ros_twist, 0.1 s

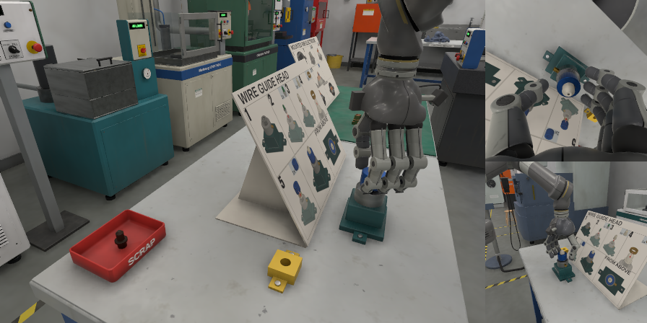R 257 -340 963, 0 0 -100, 29 96 0, 66, tips 0 -45 176, 30 43 178, 0 44 178, -30 43 178. Base. Camera 671 30 1236, -33 -83 -46, -93 37 0

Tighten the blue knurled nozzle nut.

twist: {linear: {x: 0.002, y: -0.001, z: 0.097}, angular: {x: 0.00, y: 0.00, z: 0.00}}
gripper: {position: 0.066}
thumb: {thumb_x: 0.000, thumb_y: 0.000, thumb_z: 0.000}
index: {index_x: 0.000, index_y: 0.000, index_z: 0.000}
middle: {middle_x: 0.000, middle_y: 0.000, middle_z: 0.000}
ring: {ring_x: 0.000, ring_y: 0.000, ring_z: 0.000}
cmd_vel: {linear: {x: 0.000, y: 0.000}, angular: {z: 0.00}}
